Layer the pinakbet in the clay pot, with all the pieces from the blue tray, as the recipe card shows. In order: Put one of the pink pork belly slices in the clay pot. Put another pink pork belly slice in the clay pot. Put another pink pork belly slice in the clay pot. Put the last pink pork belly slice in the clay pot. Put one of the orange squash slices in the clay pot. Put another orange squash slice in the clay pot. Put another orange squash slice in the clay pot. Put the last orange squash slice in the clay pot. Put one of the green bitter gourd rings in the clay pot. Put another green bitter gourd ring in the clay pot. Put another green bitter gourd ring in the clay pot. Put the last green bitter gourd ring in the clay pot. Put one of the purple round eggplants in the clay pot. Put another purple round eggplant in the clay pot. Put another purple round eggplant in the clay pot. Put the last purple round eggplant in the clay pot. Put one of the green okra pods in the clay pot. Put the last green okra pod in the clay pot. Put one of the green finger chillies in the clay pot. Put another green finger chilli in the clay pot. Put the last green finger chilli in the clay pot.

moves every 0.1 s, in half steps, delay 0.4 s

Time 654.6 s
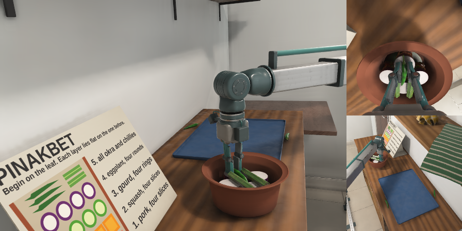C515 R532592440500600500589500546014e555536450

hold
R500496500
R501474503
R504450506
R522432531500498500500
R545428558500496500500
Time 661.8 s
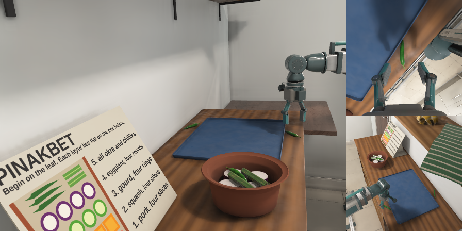C515 R615595547500600499597500523066e639539544

hold
R499502497500498500467
R499508493500492500500
R499514487500486500500
R500522485500482500500
R500534485500484500500
R499554491
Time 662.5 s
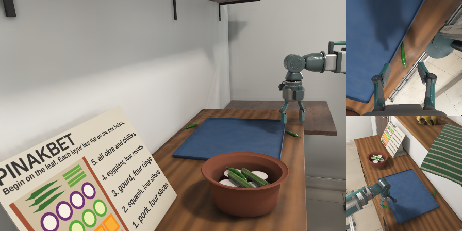C515 R614595548500600500598500517066e639539544

R500560496500494500500
R501554498
R501536498
R500520500
hold
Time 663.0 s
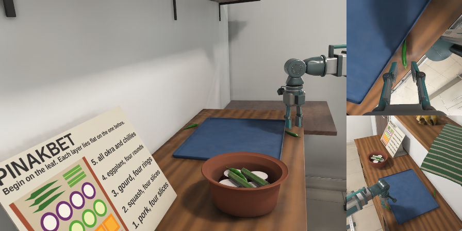C515 R614600545500600500596500527033e639543542

hold
hold
R500500500500500500479
hold
hold
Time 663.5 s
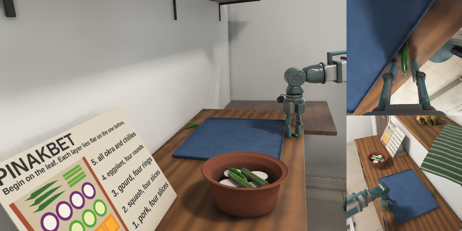C515 R614608545500600500596500528033e638549542

hold
hold
hold
R500496500
R500476500
R498450495
